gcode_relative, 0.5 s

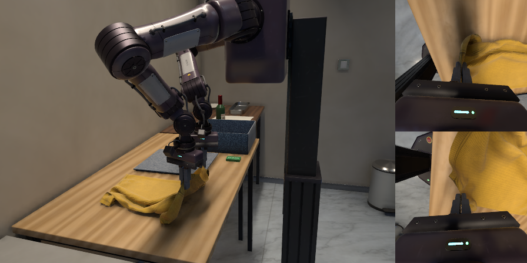R 241 19 910, 4 0 -100, 94 34 3, 2. L 247 189 906, 4 0 -100, 96 -27 3, 3. Base. Camera -80 1010 1333, 31 -91 -27, -95 -31 -4

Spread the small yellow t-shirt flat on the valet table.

T1 G91 G1 X-30.1 Y0.0 Z-34.1 A1.8 B-4.3 C-11.1 S0.4
T2 G91 G1 X-32.6 Y-0.8 Z-32.4 A-1.3 B-4.5 C9.2 S0.2
